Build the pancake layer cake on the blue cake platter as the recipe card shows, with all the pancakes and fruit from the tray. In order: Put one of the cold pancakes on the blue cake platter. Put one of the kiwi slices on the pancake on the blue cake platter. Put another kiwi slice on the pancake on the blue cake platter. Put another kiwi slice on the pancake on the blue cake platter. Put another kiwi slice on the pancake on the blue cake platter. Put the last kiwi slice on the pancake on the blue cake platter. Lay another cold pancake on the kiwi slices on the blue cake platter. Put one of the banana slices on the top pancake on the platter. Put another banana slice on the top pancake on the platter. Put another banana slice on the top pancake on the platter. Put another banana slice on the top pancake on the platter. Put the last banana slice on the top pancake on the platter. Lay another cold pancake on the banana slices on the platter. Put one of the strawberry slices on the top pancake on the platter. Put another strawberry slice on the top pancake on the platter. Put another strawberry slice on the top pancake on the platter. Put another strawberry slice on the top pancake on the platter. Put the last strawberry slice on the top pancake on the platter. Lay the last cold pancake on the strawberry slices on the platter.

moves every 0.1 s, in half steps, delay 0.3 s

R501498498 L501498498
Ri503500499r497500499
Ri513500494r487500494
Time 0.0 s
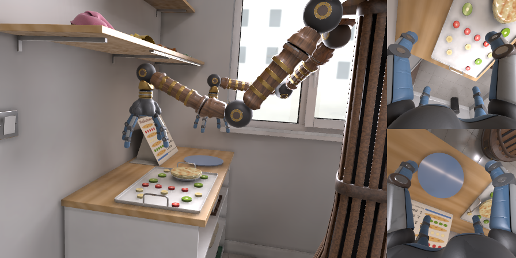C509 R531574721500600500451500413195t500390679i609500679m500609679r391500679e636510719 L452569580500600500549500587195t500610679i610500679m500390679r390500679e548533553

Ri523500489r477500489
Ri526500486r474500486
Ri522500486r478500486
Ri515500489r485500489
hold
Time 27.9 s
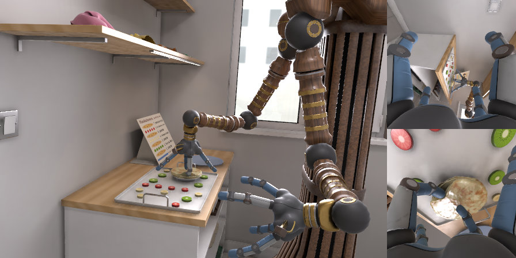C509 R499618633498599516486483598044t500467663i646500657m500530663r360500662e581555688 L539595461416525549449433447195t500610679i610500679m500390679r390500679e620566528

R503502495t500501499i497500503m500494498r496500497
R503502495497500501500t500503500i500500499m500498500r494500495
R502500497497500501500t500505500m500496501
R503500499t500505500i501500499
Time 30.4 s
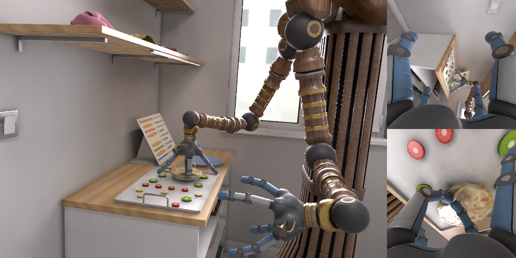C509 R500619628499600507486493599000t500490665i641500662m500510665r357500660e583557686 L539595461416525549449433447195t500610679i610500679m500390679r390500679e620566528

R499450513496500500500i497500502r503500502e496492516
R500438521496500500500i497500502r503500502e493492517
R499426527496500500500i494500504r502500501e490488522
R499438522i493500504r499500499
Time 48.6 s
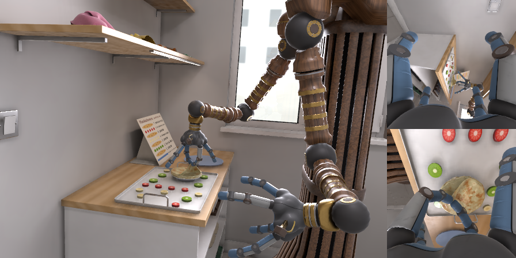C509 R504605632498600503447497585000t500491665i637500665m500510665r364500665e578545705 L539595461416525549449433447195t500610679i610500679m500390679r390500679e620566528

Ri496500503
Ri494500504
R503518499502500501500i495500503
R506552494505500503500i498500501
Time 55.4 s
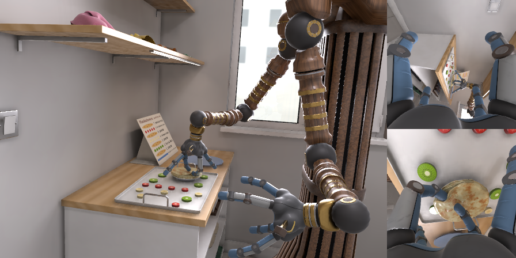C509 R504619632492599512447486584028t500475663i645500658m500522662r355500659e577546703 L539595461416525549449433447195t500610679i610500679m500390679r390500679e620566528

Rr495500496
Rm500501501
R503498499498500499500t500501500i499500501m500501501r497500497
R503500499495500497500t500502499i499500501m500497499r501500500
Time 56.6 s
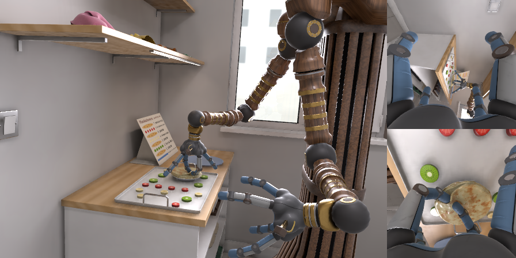C509 R504619632496600506447493584012t500484663i645500659m500516663r354500657e579547703 L539595461416525549449433447195t500610679i610500679m500390679r390500679e620566528

Rt500505500m500495500
Rt500505500m500494500
Rt500501499m500495500
Rt500504497i500500499m500494496r502500502
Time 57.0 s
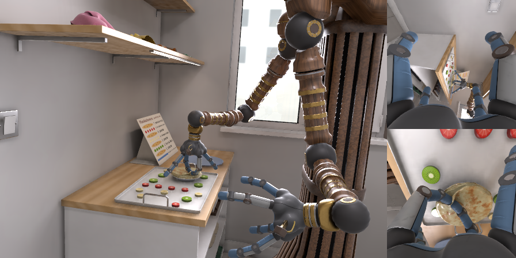C509 R504620631497600505447495585001t500490663i645500659m500510663r354500657e579547702 L539595461416525549449433447195t500610679i610500679m500390679r390500679e620566528

Rt500506495i497500503m500492493r506500505
Ri495500504m500493494r508500506
Ri496500504r508500506
Ri496500503r508500506
Ri495500503
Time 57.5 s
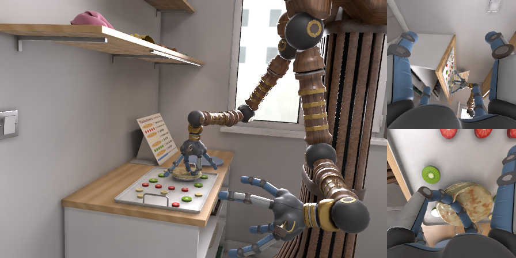C509 R504620631497600505447495585000t500490665i642500661m500510665r356500659e579547702 L539595461416525549449433447195t500610679i610500679m500390679r390500679e620566528

Ri497500502r506500504
R503498499m500492494r506500504
R503492499502500501500t500506496i503500498m500491494r507500504
R503484499i502500498r506500504
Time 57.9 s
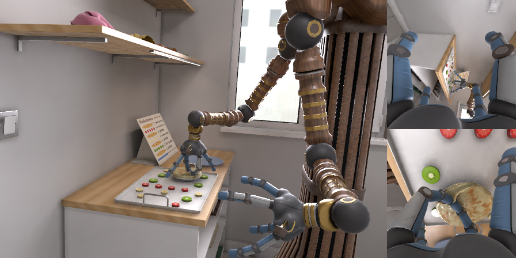C509 R504620631497600505447495585000t500491665i635500667m500510665r365500666e579547702 L539595461416525549449433447195t500610679i610500679m500390679r390500679e620566528

R501474503i502500499r506500504
R500468504498500499500r505500503
R498456508497500498500i496500502r505500503e492490514
R496446511495502497500i497500502e488486516
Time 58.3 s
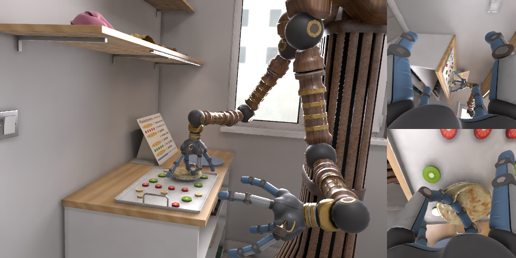C509 R505618631497600506447494584000t500491665i632500669m500510665r373500671e579547702 L539595461416525549449433447195t500610679i610500679m500390679r390500679e620566528

R493432517i497500502e486482517
R491428520497500498500i496500502e486482517
R495454513i497500501
R500484504i498500501
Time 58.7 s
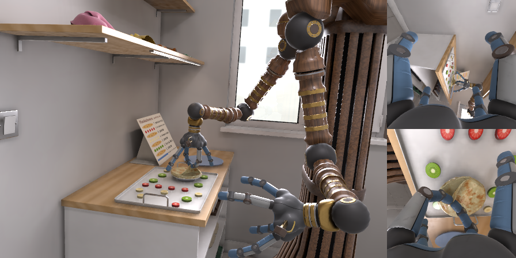C509 R504609632498600503447496585000t500491665i630500670m500510665r378500674e577545705 L539595461416525549449432447195t500610679i610500679m500390679r390500679e620566528

Ri496500502
Ri495500503
Ri496500502
Ri497500501
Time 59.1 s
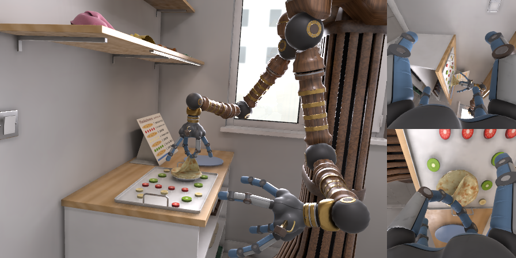C509 R502599635499600501447498585000t500491665i626500672m500510665r379500675e576543707 L539595461416525549449432447195t500610679i610500679m500390679r390500679e620566528

hold
R497482505498500499500
R491454516497500498500e475466527
R487430523e454432552
R486420524e445414561
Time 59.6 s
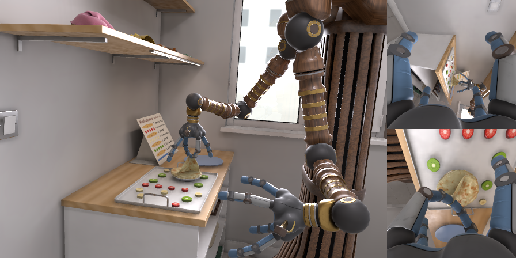C509 R502599635499600502447498585000t500491665i621500675m500510665r379500675e575543707 L539595461416525549449432447195t500610679i610500679m500390679r390500679e620566528

R487418523e445408556
R491418520e447402553
R494418515e456412541
R496418511e460414534
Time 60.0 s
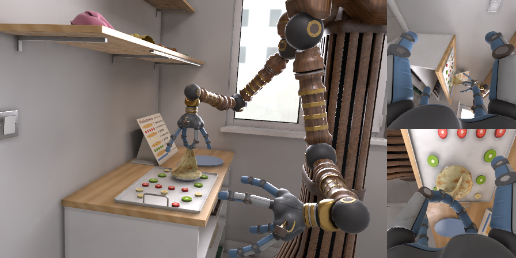C509 R500586639499600500447499585000t500491665i621500674m500510665r379500675e568530716 L539595461416525549449432447195t500610679i610500679m500390679r390500679e620566528

R496420511e467420530
R493424512497500498500e477432524
R502436520496500495500e489430531
R517450535e511440541
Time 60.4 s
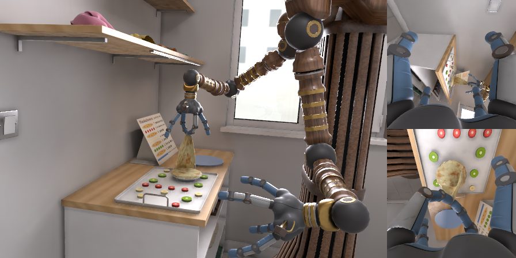C509 R498569642499600500447499585000t500491665i621500674m500510665r379500675e558511726 L539595461416525549449432447195t500610679i610500679m500390679r390500679e620566528

R533462551498500499500e539466545
R542468563498500499500e557484549
R548476573e571490550
R553486581499500497500e584492550
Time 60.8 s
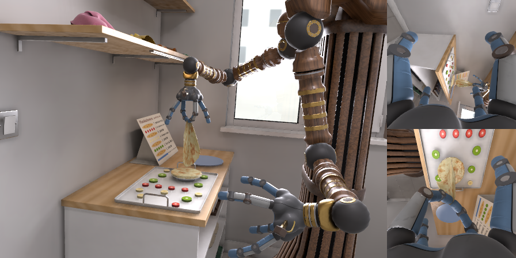C509 R498555647501600499447501585000t500491665i621500674m500510665r379500675e556496733 L539595461416525549449433447195t500610679i610500679m500390679r390500679e620566528

R555494585e594494549
R555498585e595496543
R554498584499500497500e599492540
R554498584e602490535
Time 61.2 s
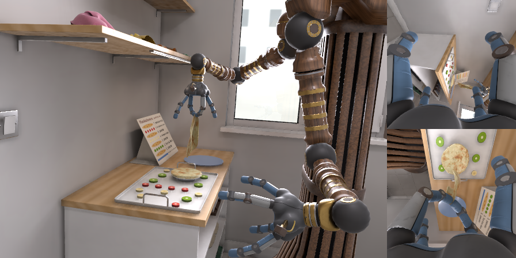C509 R508550662501600497447503585000t500491665i621500674m500510665r379500675e572493744 L540595461416525549449432447195t500610679i610500679m500390679r390500679e620566528

R556498583e603488529
R556498583e602486524
R554502579498500499500e601488516
R551510575
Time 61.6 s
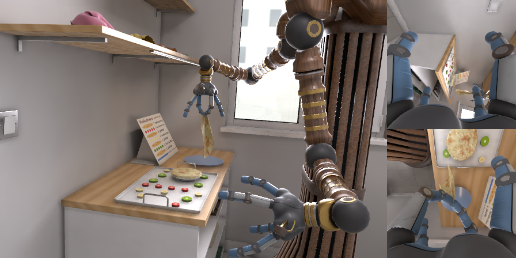C509 R520550681502600496447504585000t500491665i621500674m500510665r379500675e595492753 L540595461416525549449432447195t500610679i610500679m500390679r390500679e620566528

R545520570
R538530559501500498500
R532534546
R524534534499500497500
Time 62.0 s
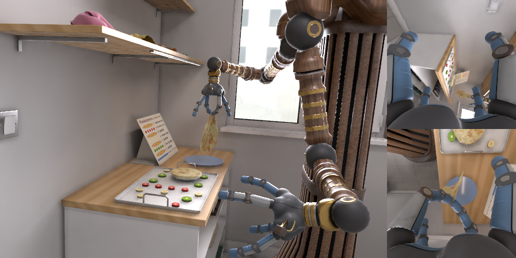C509 R532551698502600495447505585000t500491665i621500674m500510665r379500675e618490756 L540595461416525549449432447195t500610679i610500679m500390679r390500679e620566528

R519530527
R516526521
R512518511
R508510507500500500500
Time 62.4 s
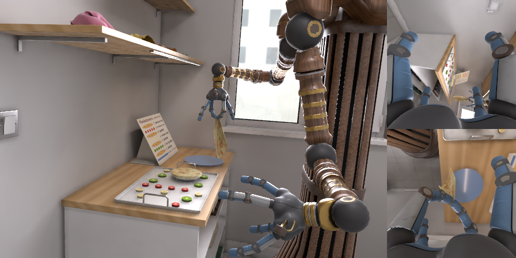C509 R538558710503600494447506584000t500491665i621500674m500510665r379500675e631492755 L540595461416525549449432447195t500610679i610500679m500390679r390500679e620566528

R505504503
hold
hold
hold
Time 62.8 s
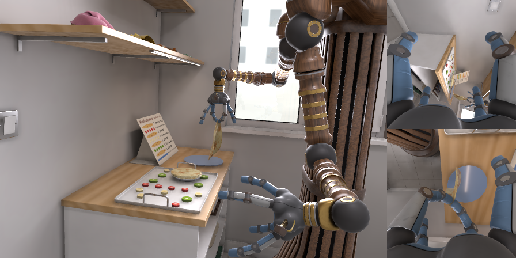C509 R541563713504600494447507584000t500491665i621500674m500510665r379500675e636494754 L540595461416525549449432447195t500610679i610500679m500390679r390500679e620566528

hold
hold
R503496495
Re499494502
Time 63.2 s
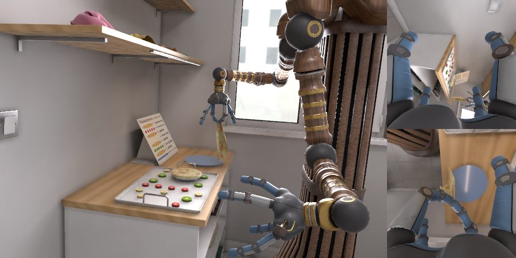C509 R541563714504600494447507584000t500491665i621500674m500510665r379500675e636494754 L539595461416525549449432447195t500610679i610500679m500390679r390500679e620566528

hold
hold
hold
hold
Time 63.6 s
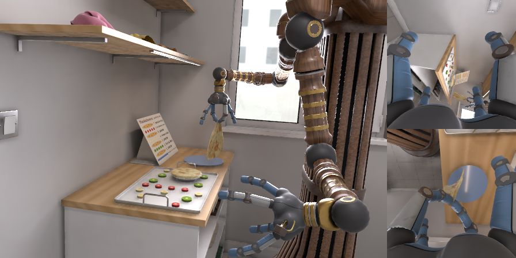C509 R541563713504600494447507584000t500491665i621500674m500510665r379500675e636494754 L540595461416525549449432447195t500610679i610500679m500390679r390500679e620566528

hold
R501506498
R500516500498500499500
R496526502
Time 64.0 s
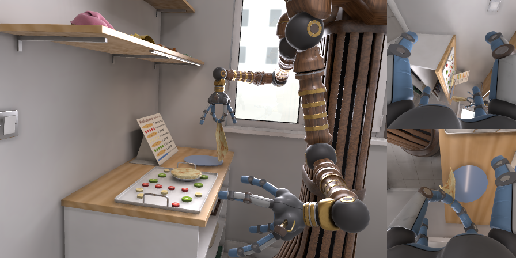C509 R541563713504600494447507584000t500491665i621500674m500510665r379500675e636493754 L539595461416525549449432447195t500610679i610500679m500390679r390500679e620566528

R492532507498500499500 L501500498
R484532516498500499500
R476526526498500499500
R472524532498500499500
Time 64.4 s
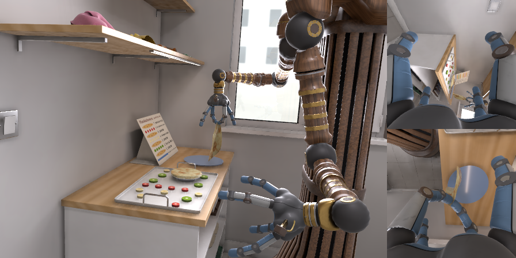C509 R540567714504600493447508584000t500491665i621500674m500510665r379500675e635495753 L540595461416525549449432447195t500610679i610500679m500390679r390500679e620566528

R468522535e476500502
R469518533500500500500e475498504
R470516532498500499500e476502502
R473518531e477504500
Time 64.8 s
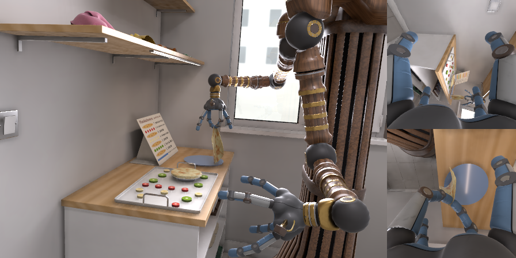C509 R536574719506599491447511584000t500491665i621500674m500510665r379500675e632498753 L539595461416525549449432447195t500610679i610500679m500390679r390500679e620566528

R473520531
R475522527500500500500
R477524524
R481528521500500500500
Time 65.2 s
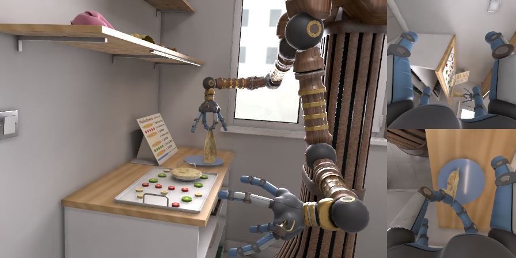C509 R529578727507599489447513584000t500491665i621500674m500510665r379500675e626498753 L539595461416525549449432447195t500610679i610500679m500390679r390500679e620566528

R483532518498500499500
R485536514
R488540514
R489544512e485514494
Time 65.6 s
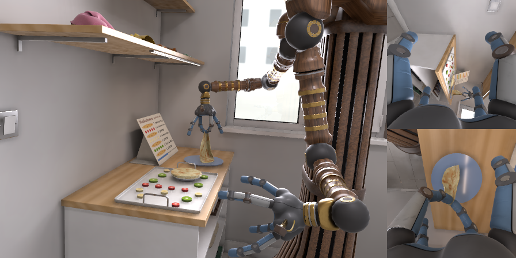C509 R523584733507599489447514584000t500491665i621500674m500510665r379500675e621500753 L539595461416525549449432447195t500610679i610500679m500390679r390500679e620566528

R490546510e483514493
R490548510e485518489
R491550511e486522488
R491550511e485522489
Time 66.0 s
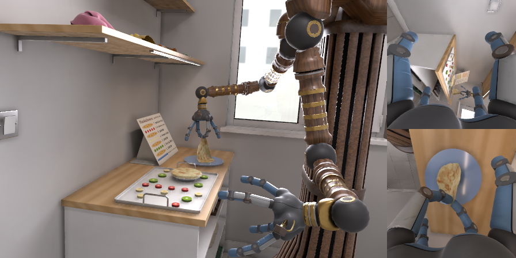C509 R520594736508599488447515584000t500491665i621500674m500510665r379500675e616504751 L539595461416525549449432447195t500610679i610500679m500390679r390500679e620566528

R491550508e484522488
R491548508e482520487
R493546508e484518488
R493542508e486518488
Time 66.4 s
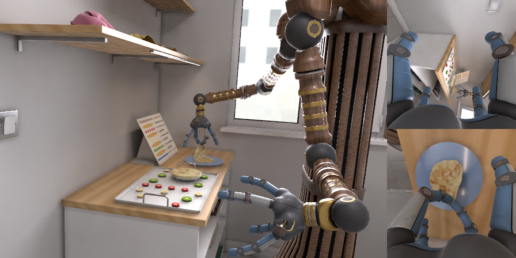C509 R518605739508599487447515584000t500491665i621500674m500510665r379500675e613508749 L539595461416525549449432447195t500610679i610500679m500390679r390500679e620566528

R493536508e485516489
R492530507e483512490
R493524505
R494520506
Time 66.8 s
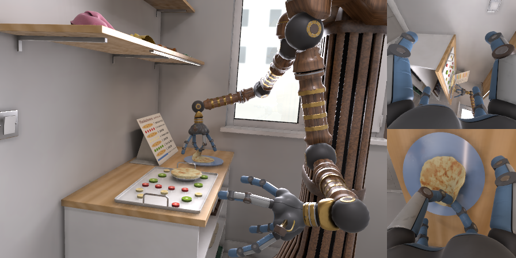C509 R516616741508599487447515584000t500491665i621500674m500510665r379500675e609513746 L539595461416525549449432447195t500610679i610500679m500390679r390500679e620566528

R498518503
R499510502
hold
hold
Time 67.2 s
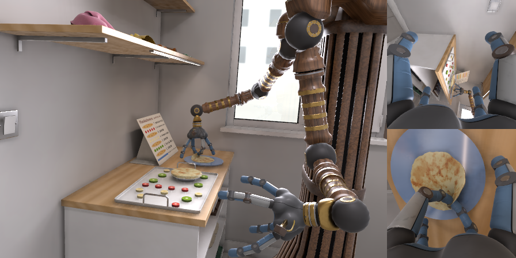C509 R514622743508599488447515584000t500491665i621500674m500510665r379500675e605515744 L539595461416525549449432447195t500610679i610500679m500390679r390500679e620566528

hold
R501500498t500505496i503500499m500492494r498500499
R500502500t500503497i512500493m500495496r488500493
R500502500t500496498i516500490m500503497r484500490
R499502502t500499498i516500489m500500497r484500489
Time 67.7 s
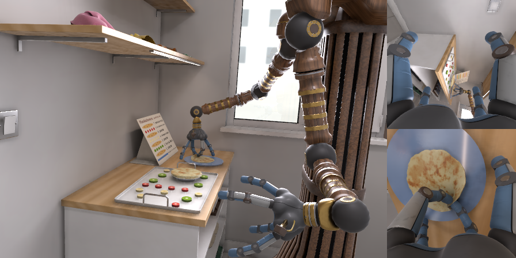C509 R514624744508599488447514584000t500491665i621500674m500510665r379500675e605516744 L539595461416525549449432447195t500610679i610500679m500390679r390500679e620566528

R498500503t500494499i514500490m500506498r485500488
R496498507t500497500i510500492m500503500
R493496512t500493500i506500495m500508500
R491496516t500498500m500503501
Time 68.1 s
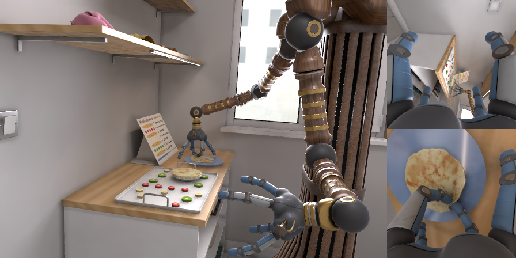C509 R513625744508599488447514584002t500489663i635500666m500511663r365500666e604516743 L539595461416525549449432447195t500610679i610500679m500390679r390500679e620566528

R490494517503500502500t500493500m500507500
R488492521t500497500m500503500
R487490523505500503500t500492500m500508500
R485488522505500503500t500498500m500503500
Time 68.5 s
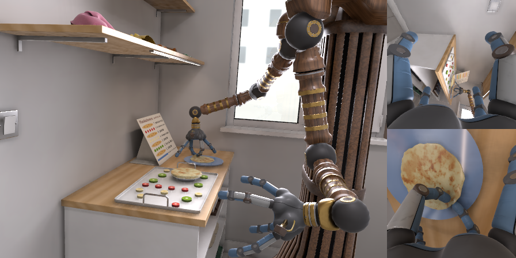C509 R512625747508599488447515584014t500483663i645500658m500517662r355500658e602516743 L539595461416525549449432447195t500610679i610500679m500390679r390500679e620566528

R488486521505500503500t500493500m500507500
R490482517504500505500t500494500m500507500e492484509
R491476511504500505500e500484509
R496476507e503488506
